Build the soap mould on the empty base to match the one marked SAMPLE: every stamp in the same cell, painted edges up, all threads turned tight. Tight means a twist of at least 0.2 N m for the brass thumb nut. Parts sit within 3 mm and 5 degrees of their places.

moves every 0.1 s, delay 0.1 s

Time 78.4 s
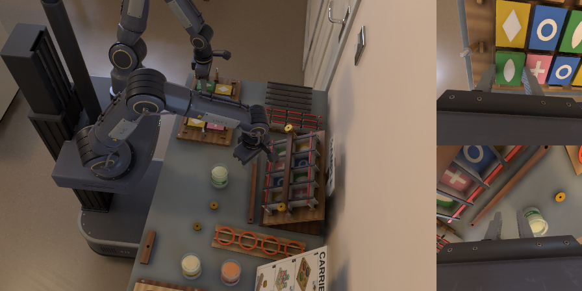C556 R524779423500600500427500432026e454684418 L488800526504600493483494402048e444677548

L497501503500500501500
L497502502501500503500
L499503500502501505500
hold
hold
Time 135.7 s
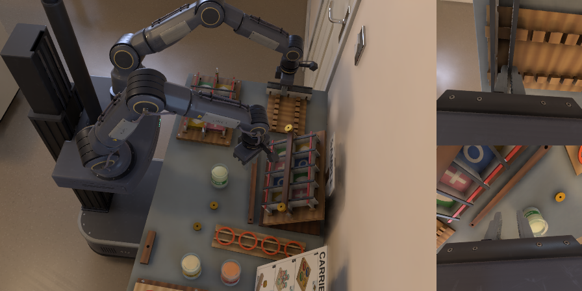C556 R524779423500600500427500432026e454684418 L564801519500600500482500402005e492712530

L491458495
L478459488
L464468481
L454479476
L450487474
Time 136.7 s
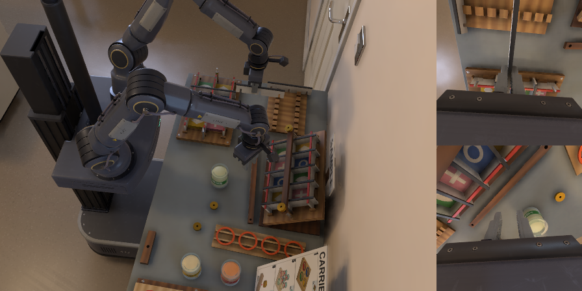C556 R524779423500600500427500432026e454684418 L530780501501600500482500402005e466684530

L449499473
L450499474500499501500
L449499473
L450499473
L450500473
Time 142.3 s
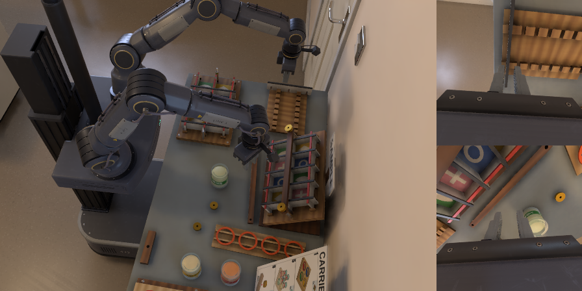C556 R524779423500600500427500432026e454684418 L565790526500600500481500402016e490709533

hold
hold
L499506499
L499512499
L498519500500500501500
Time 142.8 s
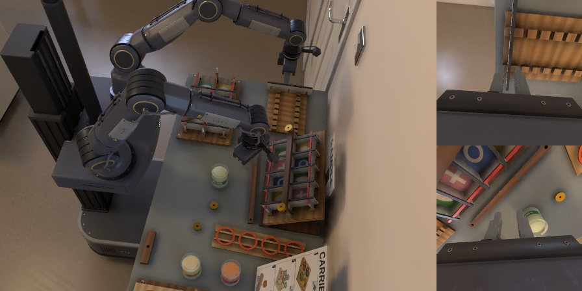C556 R523779423500600500427500432026e454684418 L566792526501600500481500402016e490710533

L498521500
L499519500
L499513500
L499507500
hold
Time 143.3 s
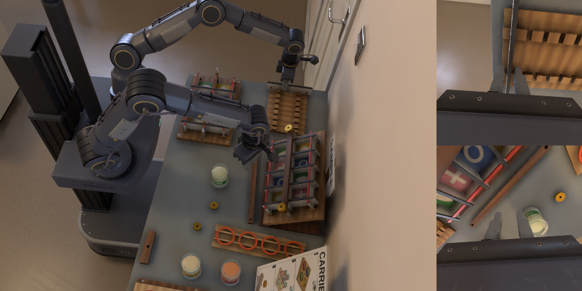C556 R524779423500600500427500432026e454684418 L566802526500600500481500402016e493714533

L499500499
L499499499500500500484
hold
L499499500
hold
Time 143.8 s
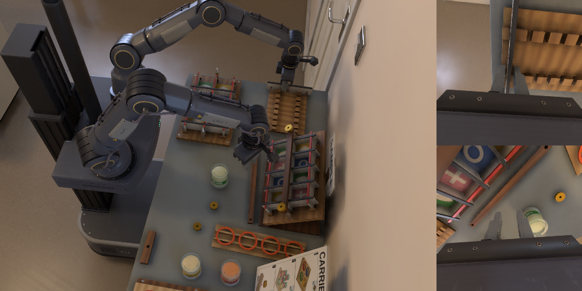C556 R524779423500600500427500432026e454684418 L566803526500600500481500402007e493714533

hold
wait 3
L499491500
L499481500
L497467500
L493460500
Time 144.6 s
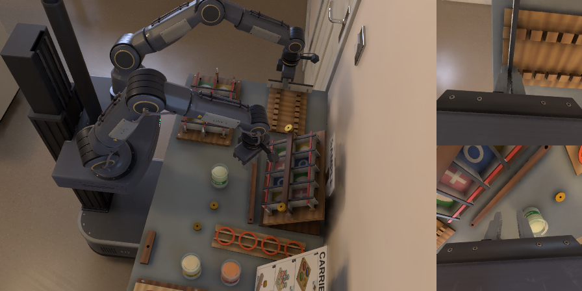C556 R524779423500600500427500432026e454684418 L565798526500600500481500402005e492713533

L480461501
L465466502
L454476503
L449485504
L447492504
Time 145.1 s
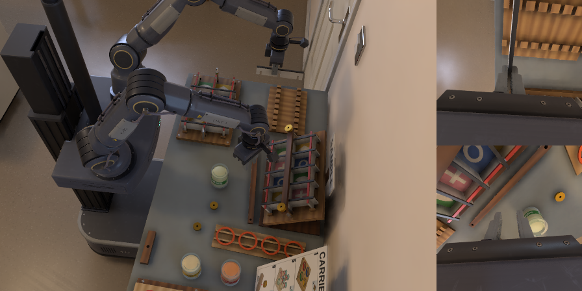C556 R523779423500600500427500432026e454684418 L550781527500600500481500402005e479696537

L447496504
L446498504500499500500
L446499504
L445499504
L447499504500500501500
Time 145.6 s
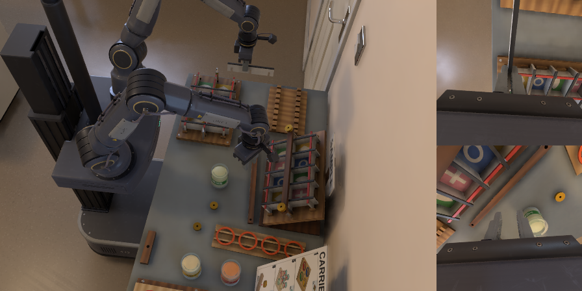C556 R523779423500600500427500432026e454684418 L523780530501600500482500402005e458682543

L447499504
L448501504
L452506504
L461511503
L476516502
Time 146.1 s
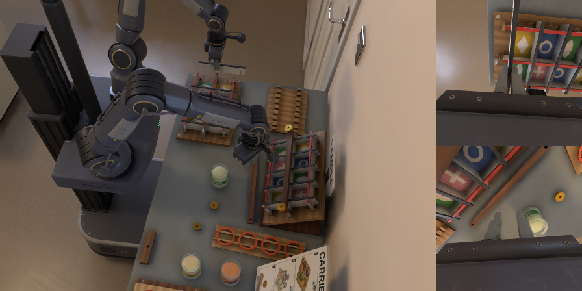C556 R523779423500600500427500432026e454684418 L497782532500600500482500402005e438676549

L490517500
L497511500
L499503500
hold
hold
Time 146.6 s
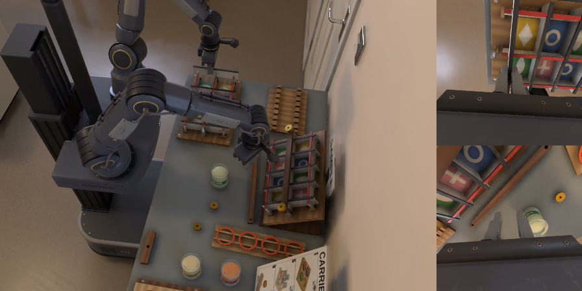C556 R524779423500600500427500432026e454684418 L493787532500600500482500402005e437676549

L499505499
L499511499
L499515500
L499515500
L499514500
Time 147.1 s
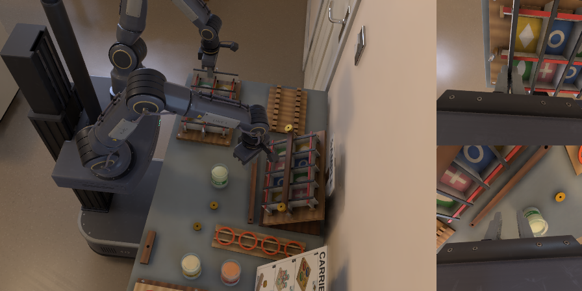C556 R524779423500600500427500432026e454684418 L493792532500600500482500402005e441676549

L499511500
L499509500
L499508500
hold
hold
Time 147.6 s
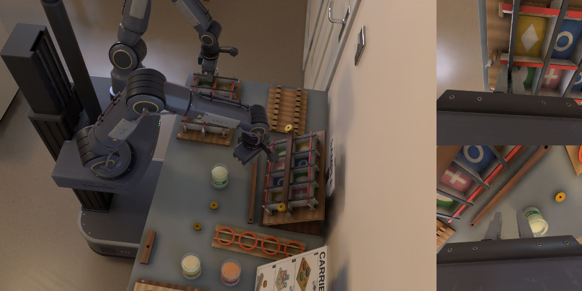C556 R524779423500600500427500432026e454684418 L493798532500600500482500402005e446678548

hold
L499502499
L500504499
L500504500
L499502500500500499511
L499500500
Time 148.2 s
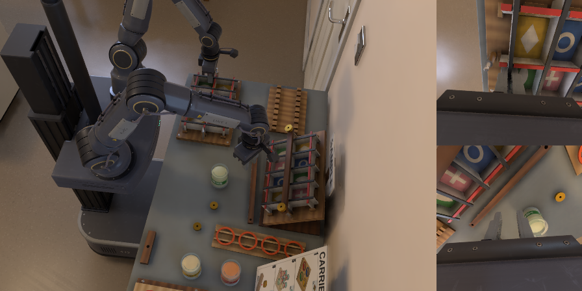C556 R524779423500600500427500432026e454684418 L493800532500600500482500402005e448678547

hold
hold
R499499501500501500500 L499498500
R501500506500506499500 L499489500
R503502513501512498500 L499479500500499500500
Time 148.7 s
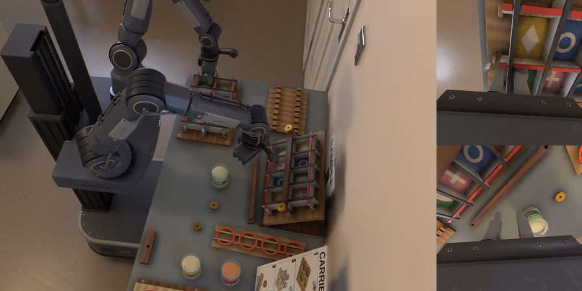C556 R524779423500600500426500432026e454684418 L493800532501600500482500402016e447678547

R506503521502519497500 L497466502500497500500
R508504527502525496500 L493457506500494500524
R510505532502530495500 L485457517500491500500
R510507533502532495500 L477462528500489501500
R510509531501531495500 L470472538500489501500
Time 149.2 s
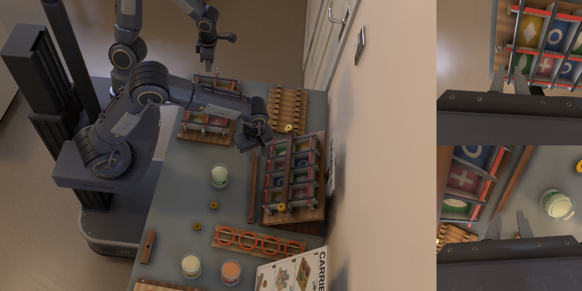C556 R527781435505600502407506463026e456685426 L490783536501600500490500401016e430675551

R509512526501529495500 L467483542500489501500
R506514517501523496500 L466493543500490500500
R503513508500517497500 L468500539500490500500
R500508502500509498500 L475509529501492501500
R499503501 L485515517501494501500
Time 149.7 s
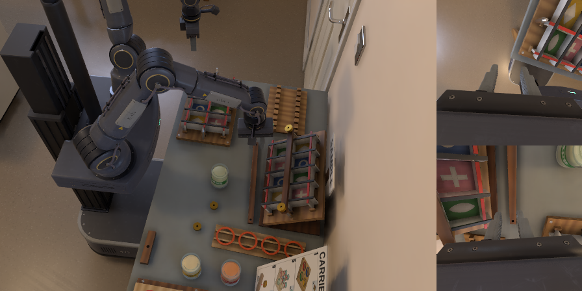C556 R532788446513599498401513509026e458689439 L474775557501600499509499400040e406677554

L493512507
hold
hold
hold
hold
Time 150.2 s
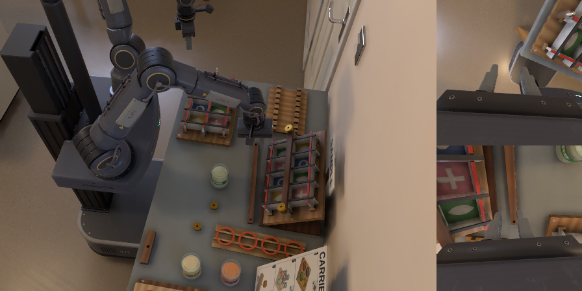C556 R532789447514599498402514511026e458689440 L471779561500600500514500401040e406676553

hold
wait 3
R498495491500500499500
R497491482
R496487472500501498500 L499499498
R496488465500501497500
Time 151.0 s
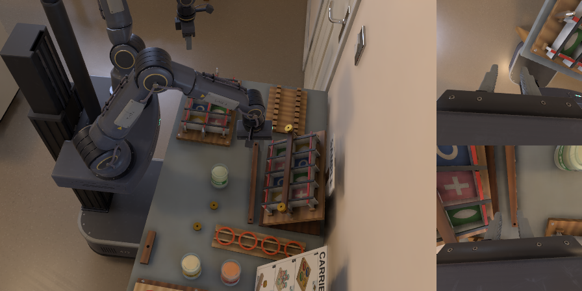C556 R531786442515599498402515511026e457687438 L471779561500600500514500401040e406676553

R495496460500500497500
R495508458499500497500
R496525471499500497500
R498539485
R499542496500500499500
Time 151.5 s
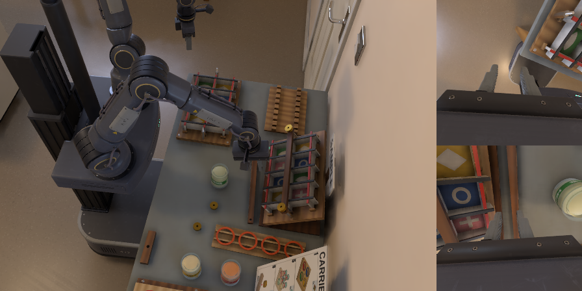C556 R529791425520598497403520512026e455685428 L471779561500600500514500401040e406676553

R499537499
R498528500
R499519499
R500510499
R499504500
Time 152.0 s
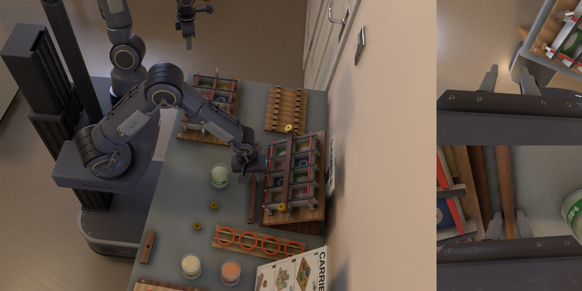C556 R529807424520598497403520512026e464692429 L471779561500600500514500401040e406676553

hold
R499499500
R499499499500500500474
hold
hold
R499500500
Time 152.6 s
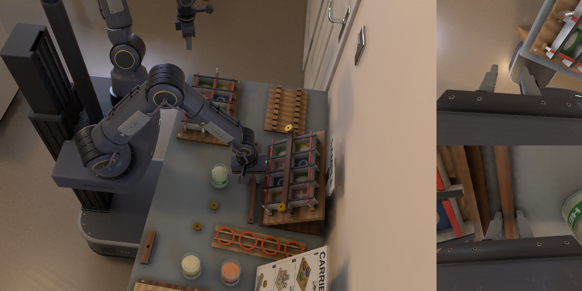C556 R529807424520598497403521512019e464692429 L471779561500600500514500401040e406676553

hold
hold
R499491500
R499480501
R497467505
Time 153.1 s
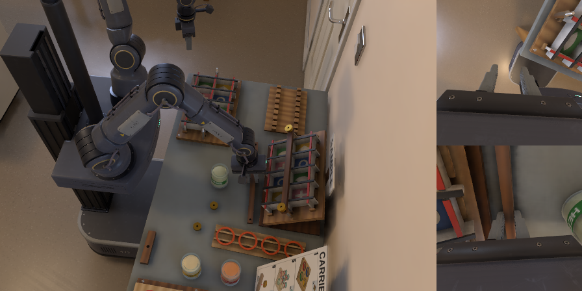C556 R529806424520598497403520512017e464692429 L471779561500600500514500401040e406676553

R494460510500501499500
R489458521
R484462530500501500500
R481470537
R479476542
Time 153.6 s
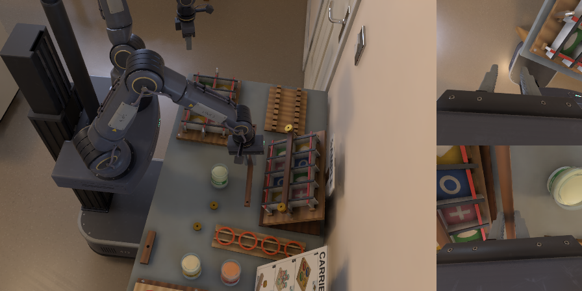C556 R525787433521598497403521513017e451682433 L471779561500600500514500401040e406676553

R477481546500501500500
R476487546
R476490547500501500500
R476492547
R476495547500501500500
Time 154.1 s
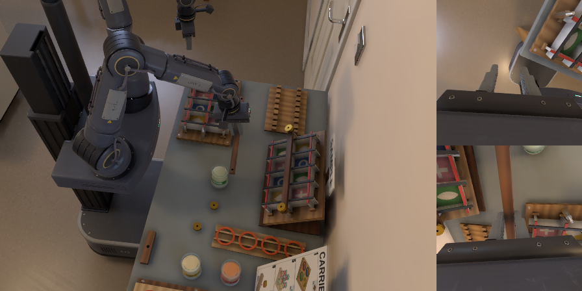C556 R514778457521598496403521514017e438678444 L471779561500600500514500401040e406676553

R476497547
R476498548501501500500
R476498549
R475499548
R476501547500501500500
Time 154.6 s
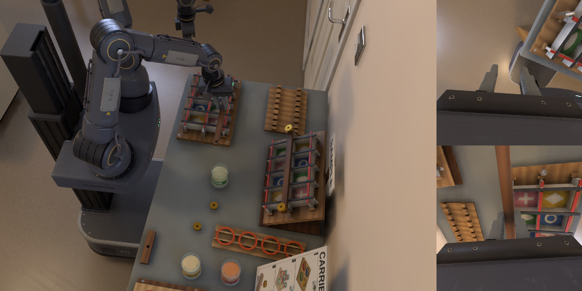C556 R502777482521598496404521516017e429679456 L471779561500600500514500401040e406676553

R477506544
R482512536
R488516522
R495517508
R498512500
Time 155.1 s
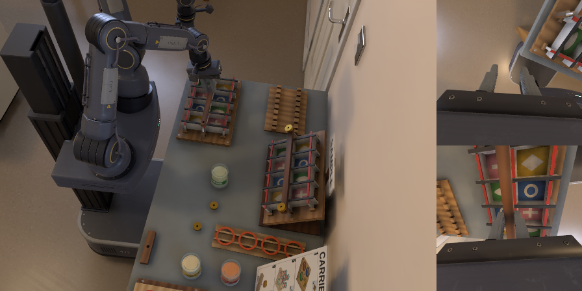C556 R493781503521598495404521517017e424684468 L471779561500600500514500401040e406676553

R499504499
hold
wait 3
R500499498
hold
hold
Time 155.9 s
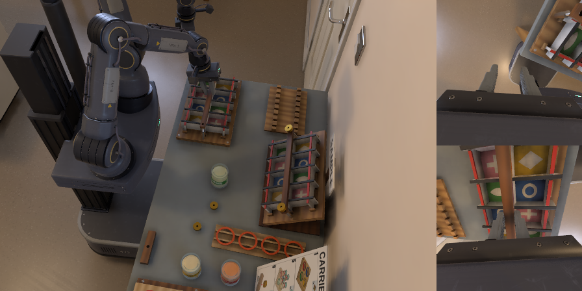C556 R492784503521598496404521517017e425685469 L471779561500600500514500401040e406676553

hold
R500503499501501501500
R500506499501501502500
R500508500
R499508500
R499510499
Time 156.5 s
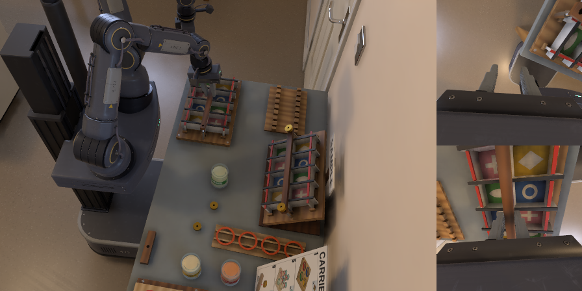C556 R493787503519598496404519518017e427686470 L471779561500600500514500401040e406676553

R499512498
R499509499
hold
hold
R499502499
R499498499
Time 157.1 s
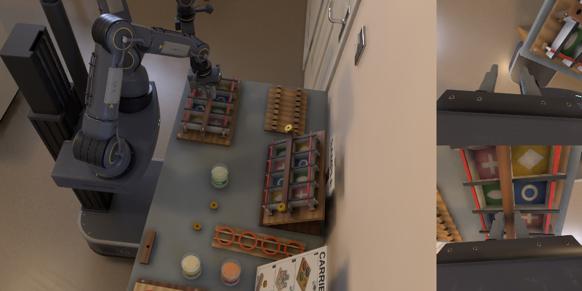C556 R493790503519598497404520519017e427687471 L471779561500600500514500401040e407676553

R499489499496500500500
R499480498493501499500
R499483499 L499499499
R499493499498500500500
hold
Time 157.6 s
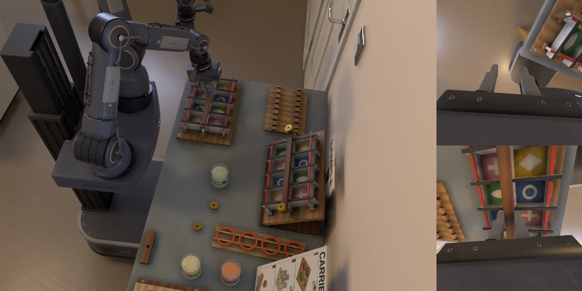C556 R493784503520598491404521518017e425687472 L471779561500600500514500401040e406676553

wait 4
R499500499
hold
hold
hold
R499503499
R499507500501500501500
